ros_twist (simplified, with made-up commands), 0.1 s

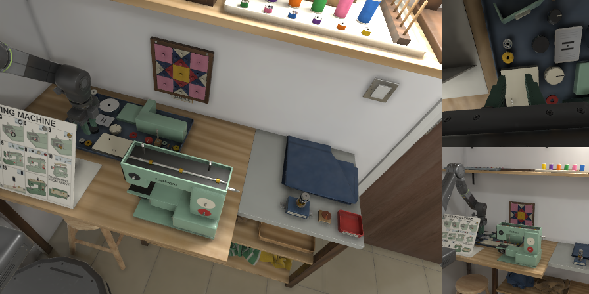R 581 -78 101, 2 4 -100, 100 -6 2, 30. Base. Camera -12 -622 892, 64 5 -77, 22 -97 12

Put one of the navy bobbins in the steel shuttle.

twist: {linear: {x: -0.027, y: 0.156, z: -0.061}, angular: {x: -0.15, y: -0.01, z: 0.09}}
gripper: {position: 0.030}
cmd_vel: {linear: {x: 0.000, y: 0.000}, angular: {z: 0.00}}
